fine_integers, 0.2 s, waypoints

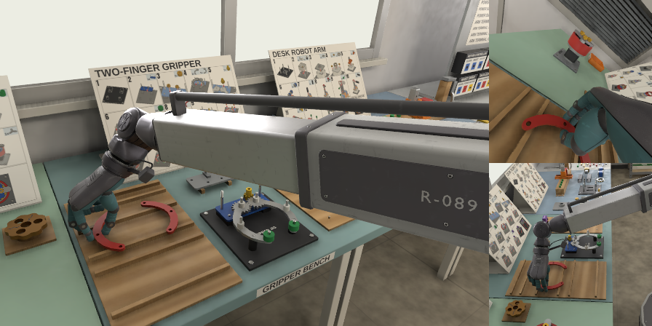R 731 351 20, -1 0 -100, 4 100 0, 15, tips 15 32 122, 24 61 122, 6 62 123, -9 31 78, -18 33 70. Base. Camera 83 401 510, 75 -45 -48, -49 -87 5
73142,35146,2002,-680,-31342,-12,1458,1515,3215,12197,2390,6149,12247,622,6196,12264,-866,3131,7837,-1844,3259,7001,0,0,0

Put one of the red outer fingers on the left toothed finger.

73141,35146,2002,-679,-31340,-12,0,1514,3749,12005,2293,6065,12256,623,6038,12167,-866,3031,7637,-1744,3159,6901,12,-13,0
